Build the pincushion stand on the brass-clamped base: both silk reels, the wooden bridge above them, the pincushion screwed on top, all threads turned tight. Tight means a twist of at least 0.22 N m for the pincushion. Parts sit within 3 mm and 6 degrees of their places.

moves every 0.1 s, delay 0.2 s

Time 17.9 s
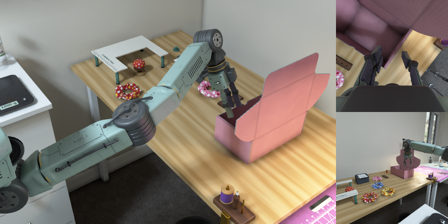C537 R553693510536592486465500406051e478660449

B506499501
B516497503
B527494505
B538492507
R501502501 B546490508
B554489509
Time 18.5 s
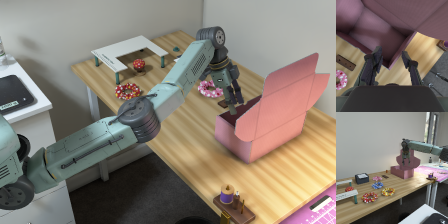C537 R559693517537592487466500406051e486660456

B560488510
B564487511
B565487512
B564488512
B563488511
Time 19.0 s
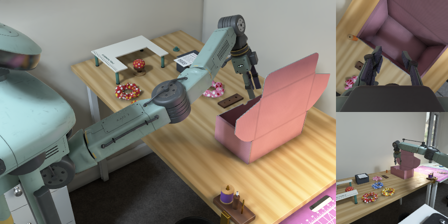C537 R580694542537592488469500405051e510660480

B559488510
B552489509
B542491508
B534493506
B523495504
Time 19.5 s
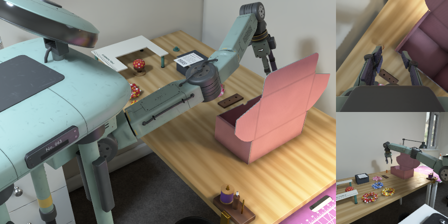C537 R600694569537592489473500404051e532660503

B512497502
hold
hold
hold
hold
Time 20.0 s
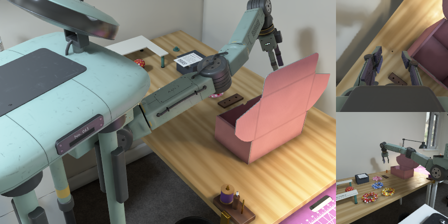C537 R605693576537592490474500404051e536660508

hold
hold
R499506501
R499515501
R498527502
R498536503
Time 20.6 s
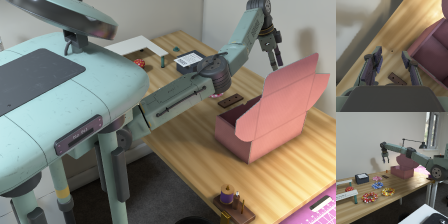C537 R605695576538592490474500404051e537661507

R499540503
R501537502
R502527501
R502516500500499500500
hold
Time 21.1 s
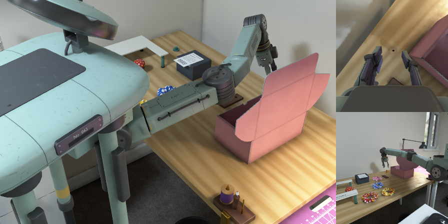C537 R605715578538592490474500404051e541670504

R501501499
R500500500
hold
R500501500
R501504499
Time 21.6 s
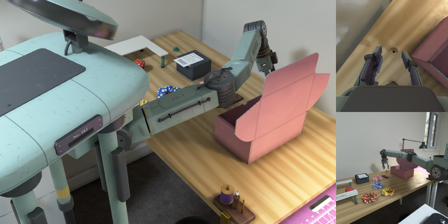C537 R605716577538592490475500403051e541670504

R502509497
R505517496
R507523495500500500492
R508522496
R507519497500500500487
